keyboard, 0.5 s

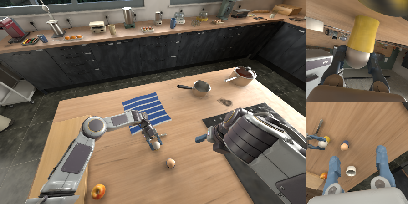R 215 404 102, 0 100 0, 93 0 -36, 72. L 20 621 150, 48 37 -80, 85 1 52, 39. Base. Camera 683, 0 80 59, 100 0 0

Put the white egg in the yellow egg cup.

L> f1 z12
